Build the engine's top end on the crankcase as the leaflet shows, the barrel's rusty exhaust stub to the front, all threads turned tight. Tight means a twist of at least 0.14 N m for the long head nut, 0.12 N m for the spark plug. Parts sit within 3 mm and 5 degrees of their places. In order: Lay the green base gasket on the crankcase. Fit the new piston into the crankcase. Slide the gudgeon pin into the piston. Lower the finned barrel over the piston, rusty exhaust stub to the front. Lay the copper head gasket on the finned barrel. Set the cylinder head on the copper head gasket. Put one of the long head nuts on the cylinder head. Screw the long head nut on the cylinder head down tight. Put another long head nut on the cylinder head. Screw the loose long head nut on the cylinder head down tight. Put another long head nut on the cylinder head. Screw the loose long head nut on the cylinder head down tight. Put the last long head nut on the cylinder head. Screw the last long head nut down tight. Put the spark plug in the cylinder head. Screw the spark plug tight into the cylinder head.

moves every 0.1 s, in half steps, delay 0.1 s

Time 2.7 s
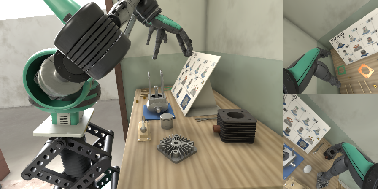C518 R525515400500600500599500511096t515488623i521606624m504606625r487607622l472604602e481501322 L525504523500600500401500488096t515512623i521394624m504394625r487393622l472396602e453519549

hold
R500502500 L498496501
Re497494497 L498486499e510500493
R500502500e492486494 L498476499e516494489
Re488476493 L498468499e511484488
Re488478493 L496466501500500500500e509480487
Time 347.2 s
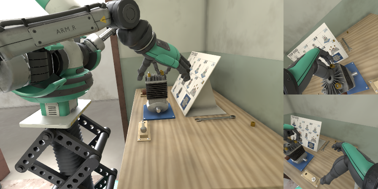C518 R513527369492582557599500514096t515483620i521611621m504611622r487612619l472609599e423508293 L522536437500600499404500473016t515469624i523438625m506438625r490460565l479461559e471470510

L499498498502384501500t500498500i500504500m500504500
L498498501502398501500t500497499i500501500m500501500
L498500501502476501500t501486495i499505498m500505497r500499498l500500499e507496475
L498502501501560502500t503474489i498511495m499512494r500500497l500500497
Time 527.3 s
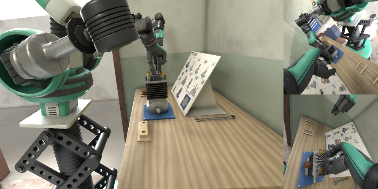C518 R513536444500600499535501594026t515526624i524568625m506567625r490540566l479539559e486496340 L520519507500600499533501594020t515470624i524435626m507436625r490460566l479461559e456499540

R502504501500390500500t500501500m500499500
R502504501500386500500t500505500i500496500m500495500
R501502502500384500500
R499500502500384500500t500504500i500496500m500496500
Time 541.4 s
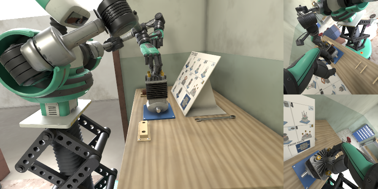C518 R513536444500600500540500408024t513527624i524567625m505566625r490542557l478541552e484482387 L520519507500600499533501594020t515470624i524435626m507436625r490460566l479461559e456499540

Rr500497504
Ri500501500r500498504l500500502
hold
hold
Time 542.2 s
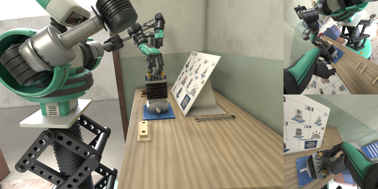C518 R514536444499600500581500441026t514526624i524568625m506567625r490540566l478540559e485479375 L520519507500600499533501594020t515470624i524435626m507436625r490460566l479461559e456499540

R499498496499384498500e504498394
R499498498499384498500
R501500498500386500500e500526394
R501502498500386500500
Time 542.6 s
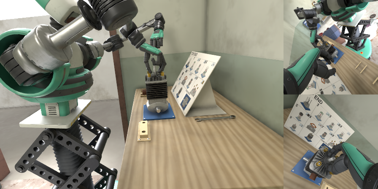C518 R513536444500600499598500521026t514526624i524568625m506567625r490540566l479540559e485481354 L520519507500600499533501594020t515470624i524435626m507436625r490460566l479461559e456499540

R501500498502390499500
R501500498502394501500
R504502499501398502500
R504502499501398502500e510560484
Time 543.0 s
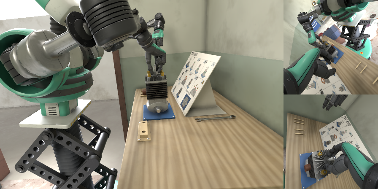C518 R513536444500600499562500579026t514526624i524568625m506567625r490540566l479540559e485489342 L520519507500600499533501594020t515470624i524435626m507436625r490460566l479461559e456499540

R502502501501396502500e517574507
R504502501502392499500
R502504499502386499500t501504500i500496500m500496500l500499500
R500506500500384500500
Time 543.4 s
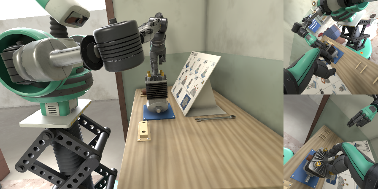C518 R514537444500600500480500598025t515527624i524567625m506566625r490540566l479539559e490506346 L520519507500600499533501594020t515470624i524435626m507436625r490460566l479461559e456499540

R499502502500384500500t500504500i500496500
R499500504500384500500t501500500i500501500m500501500
Rt501508498i499496499m500497499r500500499l500500499
R499500498498522501500t502520493i498490497m499491497r500500497l500501498e499494477
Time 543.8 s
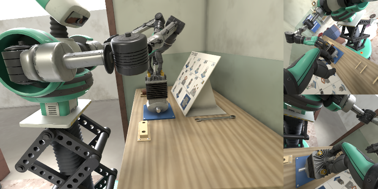C518 R514537445500600501420499560019t516530624i524565625m506563624r490540566l479539559e492509365 L520519508500600499533501594020t515470624i524435626m507436625r490460566l479461559e456499540

R498498494498590499500t503530488i498485495m499488495l501500497
R498496494499614498500t502524490i498488496m500492496r500500497l501501497
R497494497502616499500t506523490i498486495m500493496r500500497e477476402
R496494499502614499500m500492496r500500497l500501498
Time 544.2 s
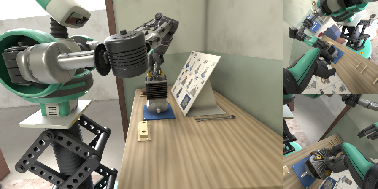C518 R514537444500600499479501598011t513535623i524564625m506560623r490540562l479540556e490507347 L520519507499600499533501594020t515470624i524435626m507436625r490460566l479461559e456499540

R496494501502610499500t506520492i498486495m500492497r500500497l500500498
R496492501502608499500t506518493i498488496m500494498r500500497l500500498
R495492504502606499500t506516494i498490497m500496498l500501498e486430496
R495492506501608498500t506514495i498491497r500501498l500501498
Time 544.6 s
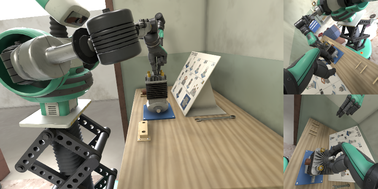C518 R514537443499600499546501589012t513535623i524563625m506559623r490540559l479540553e487499340 L520519507499600499533501594020t515470624i524435626m507436625r490460566l479461559e456499540

R495490506499610498500t506512496i498492498m500497499
R498490507499614498500m500498499l500501499
R498490507501616498500t506512496r499501499l500501499e503450595
R498492507501616498500t506515495i499490497m500495498e499456602
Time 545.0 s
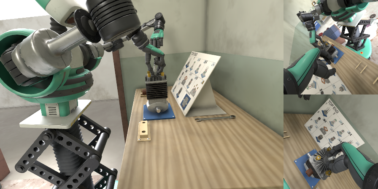C518 R513537443499600500598501518013t514533623i523563625m506560623r490541557l478542551e487484353 L520519507500600499533501594020t515470624i524435626m507436625r490460566l479461559e456499540

R500492506499616498500m500495499r500501499e496468612
R500494508498616499500e491480617
R502494508498618499500e486490608
R502494508499618498500t507514496m500496498r499501499e486506600
